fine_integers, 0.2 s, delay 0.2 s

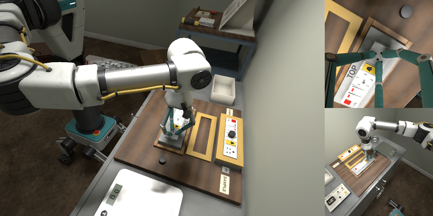R 640 -184 75, 1 0 -100, -100 -5 -1, 15, tips 0 -14 198, 12 7 198, -12 7 198. Camera 721 -573 560, -23 69 -69, 93 37 6
64001,-18427,7496,-22736,21599,-103,1474,0,-1423,19808,1177,679,19768,-1176,664,19771

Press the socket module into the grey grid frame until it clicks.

63977,-18510,8115,-23125,21302,79,4137,0,-2375,20064,2215,1278,20133,-2169,1314,20130
